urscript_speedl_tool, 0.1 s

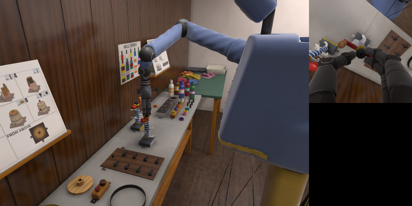R -60 506 1153, 0 100 1, 13 1 -99, 23, tips 0 -24 176, 15 21 177, -15 22 177. Base. Camera 736, 0 36 93, 100 1 0

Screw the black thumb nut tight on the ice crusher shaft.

speedl(in_tool([-0.007, -0.008, -0.004, 0.02, 0.00, -1.82]), a=5)
rq_move(213)
set_thumb([0.000, 0.000, 0.000])
set_index([0.000, 0.000, 0.000])
set_middle([0.000, 0.000, 0.000])
set_base([0.000, 0.000, 0.00])
